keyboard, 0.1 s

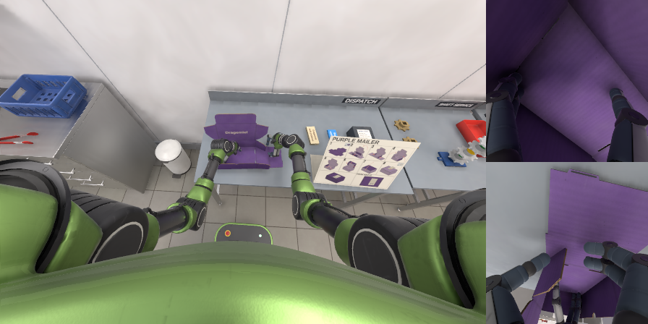R 159 885 527, -37 93 7, 27 18 -95, 45, tips 0 -32 129, 12 30 131, -12 30 131. L -76 900 483, -9 99 7, 76 2 65, 126, tips 0 76 145, 12 -75 146, -12 -74 146. Base. Camera 916, 0 90 44, 100 0 0

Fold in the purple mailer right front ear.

R> a4 r2 s6 k3 j3
